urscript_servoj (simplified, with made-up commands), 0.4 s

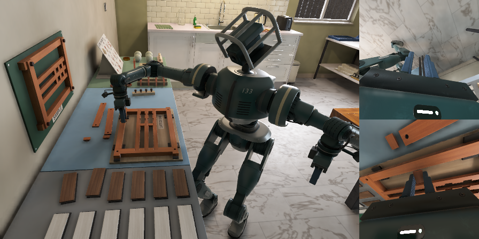R joints 59 87 -55 101 -84 91 64, 386 -464 80, 4 13 -99, -77 -63 -11, 21. L joints -39 74 63 131 95 -115 -64, 260 418 131, 0 0 -100, 100 -5 0, 28. Torso joints 254. Base. Camera 1062 399 712, -69 -51 -50, -62 79 5
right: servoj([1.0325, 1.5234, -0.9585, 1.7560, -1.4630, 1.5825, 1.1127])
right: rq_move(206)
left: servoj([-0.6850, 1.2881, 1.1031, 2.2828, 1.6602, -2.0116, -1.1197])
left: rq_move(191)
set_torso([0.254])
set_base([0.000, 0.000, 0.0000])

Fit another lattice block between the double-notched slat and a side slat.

right: servoj([1.0400, 1.8924, -1.1309, 2.0384, -1.2469, 1.3656, 0.9505])
right: rq_move(227)
left: servoj([-0.6844, 1.2904, 1.1032, 2.2822, 1.6615, -2.0118, -1.1185])
